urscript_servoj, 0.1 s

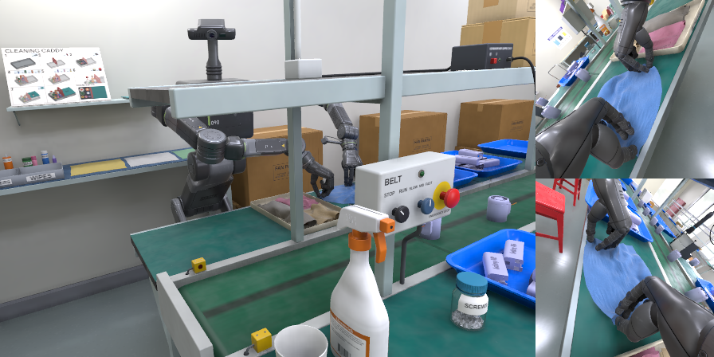R joints 71 -7 -91 74 48 -51 31, 432 235 14, 1 2 -100, 53 85 2, 0, tips 15 31 123, 23 45 124, 6 46 123, -10 40 64, -21 39 57. L joints 67 89 -93 108 98 -24 -27, 388 401 15, 3 -1 -100, -83 56 -3, 14, tips 15 -18 124, 23 -48 125, 6 -47 125, -10 -40 66, -21 -39 59. Torso joints 245. Base. Camera 1482 -620 461, -83 49 -27, 51 86 -5
servoj([1.2317, -0.1250, -1.5857, 1.2847, 0.8334, -0.8918, 0.5423]) # right
rq_move(255) # right
set_thumb([0.015, 0.031, 0.123]) # right
set_index([0.023, 0.045, 0.124]) # right
set_middle([0.006, 0.046, 0.123]) # right
set_ring([-0.010, 0.040, 0.064]) # right
set_little([-0.021, 0.039, 0.057]) # right
servoj([1.1630, 1.5598, -1.6232, 1.8856, 1.7042, -0.4139, -0.4716]) # left
rq_move(218) # left
set_thumb([0.015, -0.018, 0.124]) # left
set_index([0.023, -0.048, 0.125]) # left
set_middle([0.006, -0.047, 0.125]) # left
set_ring([-0.010, -0.040, 0.066]) # left
set_little([-0.021, -0.039, 0.059]) # left
set_torso([0.245])
set_base([0.000, 0.000, 0.0000])

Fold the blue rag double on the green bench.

servoj([1.2283, -0.1241, -1.5869, 1.2829, 0.8281, -0.8862, 0.5438]) # right
set_thumb([0.017, 0.044, 0.120]) # right
set_index([0.021, 0.040, 0.122]) # right
set_middle([0.005, 0.040, 0.121]) # right
set_ring([-0.010, 0.040, 0.061]) # right
set_little([-0.021, 0.039, 0.056]) # right
servoj([1.1588, 1.5563, -1.6276, 1.8806, 1.7132, -0.4034, -0.4824]) # left
rq_move(255) # left
set_thumb([0.016, -0.039, 0.121]) # left
set_index([0.021, -0.042, 0.123]) # left
set_middle([0.005, -0.040, 0.122]) # left
set_ring([-0.010, -0.040, 0.063]) # left
set_little([-0.021, -0.039, 0.056]) # left
set_base([0.000, 0.000, 0.0001])
